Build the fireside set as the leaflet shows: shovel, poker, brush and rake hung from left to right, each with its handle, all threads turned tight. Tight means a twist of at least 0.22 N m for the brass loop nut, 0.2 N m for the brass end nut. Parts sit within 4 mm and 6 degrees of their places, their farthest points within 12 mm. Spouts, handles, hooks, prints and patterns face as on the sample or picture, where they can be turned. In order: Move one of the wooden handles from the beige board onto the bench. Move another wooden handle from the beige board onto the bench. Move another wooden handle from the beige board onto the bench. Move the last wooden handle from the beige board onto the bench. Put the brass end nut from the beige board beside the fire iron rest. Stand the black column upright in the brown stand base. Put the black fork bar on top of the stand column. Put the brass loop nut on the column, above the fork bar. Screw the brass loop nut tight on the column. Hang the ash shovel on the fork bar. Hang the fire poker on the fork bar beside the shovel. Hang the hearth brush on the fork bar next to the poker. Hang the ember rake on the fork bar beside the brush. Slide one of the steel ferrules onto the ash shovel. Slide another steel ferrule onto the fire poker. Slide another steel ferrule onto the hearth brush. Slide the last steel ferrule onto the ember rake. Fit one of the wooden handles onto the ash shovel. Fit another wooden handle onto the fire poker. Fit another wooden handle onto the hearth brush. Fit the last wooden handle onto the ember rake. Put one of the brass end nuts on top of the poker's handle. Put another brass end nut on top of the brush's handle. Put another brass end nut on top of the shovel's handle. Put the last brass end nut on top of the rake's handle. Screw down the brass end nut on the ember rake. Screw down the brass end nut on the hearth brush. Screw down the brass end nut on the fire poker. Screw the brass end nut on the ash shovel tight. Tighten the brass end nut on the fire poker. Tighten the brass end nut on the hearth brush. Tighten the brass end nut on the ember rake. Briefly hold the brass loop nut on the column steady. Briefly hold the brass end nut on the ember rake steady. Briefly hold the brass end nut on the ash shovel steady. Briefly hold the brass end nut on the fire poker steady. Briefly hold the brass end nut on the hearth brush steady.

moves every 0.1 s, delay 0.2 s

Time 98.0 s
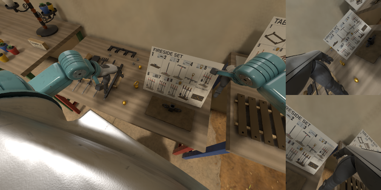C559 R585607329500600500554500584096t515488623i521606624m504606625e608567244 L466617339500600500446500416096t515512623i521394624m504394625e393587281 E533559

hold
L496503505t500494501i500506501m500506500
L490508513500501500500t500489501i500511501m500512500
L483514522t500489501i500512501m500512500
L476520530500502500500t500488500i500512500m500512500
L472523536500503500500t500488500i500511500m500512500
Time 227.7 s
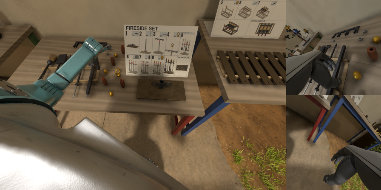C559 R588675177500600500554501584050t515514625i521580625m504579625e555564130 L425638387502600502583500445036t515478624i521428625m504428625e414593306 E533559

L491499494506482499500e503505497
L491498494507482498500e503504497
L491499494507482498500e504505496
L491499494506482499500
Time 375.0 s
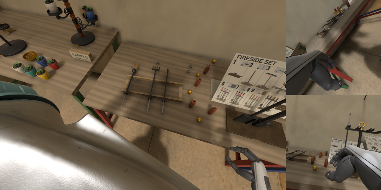C559 R594643263469566569549449571028t515526624i521568625m504569625e558601160 L414675294500600500446500416049t515485624i521421626m504421625e398576225 E533559

R500511498503499496500
hold
hold
hold
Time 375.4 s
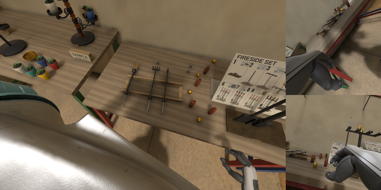C559 R594651262474562574543439567028t515526624i521568625m504569625e550607170 L414675294500600500446500416049t515485624i521421626m504421625e398576225 E533559

B501501502
B501505513
B502511530
B503516547
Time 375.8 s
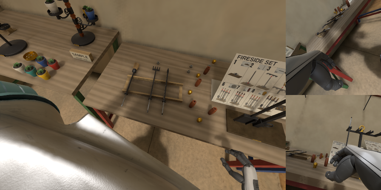C559 R594651262473562574542439567028t515526624i521568625m504569625e550607170 L414675294500600500446500416049t515485624i521421626m504421625e398576226 E533559

B503520557
B503521560
B503519555
B502515543
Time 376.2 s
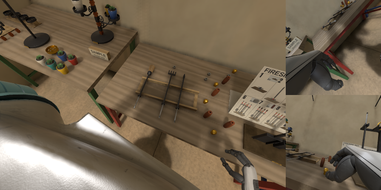C559 R594651262473562573542439567028t515526624i521568625m504569625e550607167 L414675294500600500446500416049t515485624i521421626m504421625e399576227 E533559

B501509526
B503503512
B513502514
B527506528
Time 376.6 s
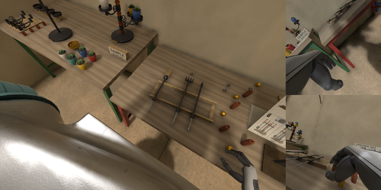C559 R594651262474563573542439567028t515526624i521568625m504569625e550607169 L414675294501600500446500416049t515485624i521421626m504421625e398576225 E533559

B541511544
B550514555
B552515559
B548514555
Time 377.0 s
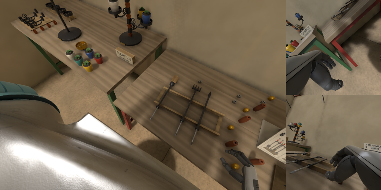C559 R594651262474562574542439567028t515526624i521568625m504569625e548607166 L414675294500600500446500416049t515485624i521421626m504421625e397576225 E533559

B539511544
B526507529
B511503512
hold
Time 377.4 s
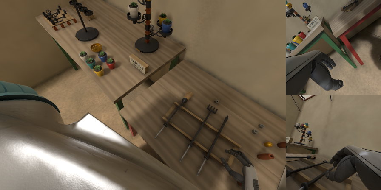C559 R594651262473563573542439567028t515526624i521568625m504569625e549607167 L414675294500600500446500416049t515485624i521421626m504421625e397576224 E533559

hold
hold
hold
hold
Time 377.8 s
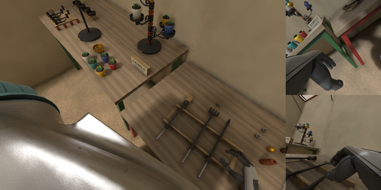C559 R594651262474562573542439567028t515526624i521568625m504569625e550607170 L414675294500600500446500416049t515485624i521421626m504421625e398576226 E533559

hold
R500500501498497498500
R499500502497494495500
R499499503495491493500
R498499503494488491500
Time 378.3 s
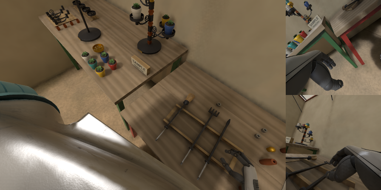C559 R594651262473564572541439568028t515526624i521568625m504569625e551607169 L414675294500600500446500416049t515485624i521421626m504421625e398576225 E533559

R498498504493487490500
R497499504493487490500
R497499504493487490500
R498499504493486490500
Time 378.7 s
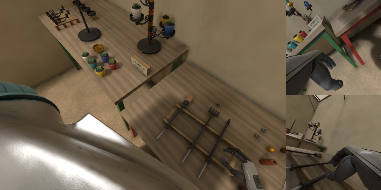C559 R593651263471573562521442578028t515526624i521568625m504569625e559606168 L414675294500600500446500416049t515485624i521421626m504421625e398576225 E533559

R498498504493486490500
R497499504493487490500
R497499505494487490500
R497499504494487491500
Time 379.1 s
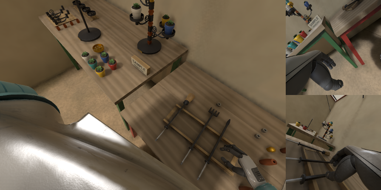C559 R592651264471583548497449586028t515526624i521568625m504569625e569603167 L414675294500600500446500416049t515485624i521421626m504421625e398576225 E533559

R497499504493487490500
R497499504493487490500
R497499504493487490500
R496499504493487490500
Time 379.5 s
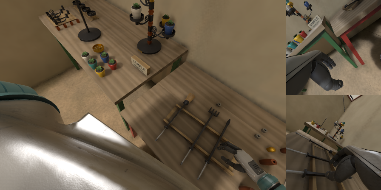C559 R591651266476591535473459587028t515526624i521568625m504569625e579601169 L414675294500600500446500416049t515485624i521421626m504421625e398576225 E533559

R496499504493487490500
R497499504493487490500
R497499504493486490500
R496499504493486491500
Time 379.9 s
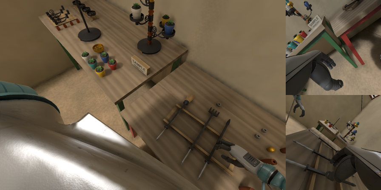C559 R590651267485597521452474584028t515526624i521568625m504569625e587598173 L414675294500600500446500416049t515485624i521421626m504421625e398576225 E533559

R496500504493487491500
R497500503494488491500
R497500503496491493500
R498499502497494495500
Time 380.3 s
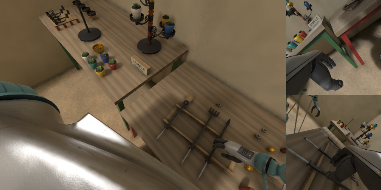C559 R589651268496600509433491574028t515526624i521568625m504569625e593597180 L414675294500600500446500416049t515485624i521421626m504421625e398576225 E533559

R499499501498497497500
hold
hold
hold
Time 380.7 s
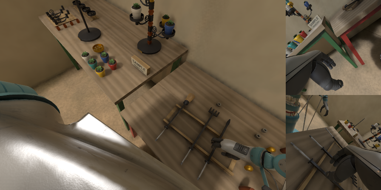C559 R588651269504600504426500567028t515526624i521568625m504569625e595597183 L414675294500600500446500416049t515485624i521421626m504421625e398576225 E533559

hold
R500501500
hold
R499501500
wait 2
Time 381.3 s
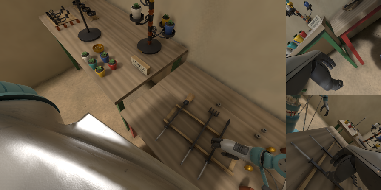C559 R588651269504600504426500567028t515526624i521568625m504569625e595597183 L414675294500600500446500416049t515485624i521421626m504421625e398576225 E533559

hold
R501509500
R501518500
R501522500
R501521500
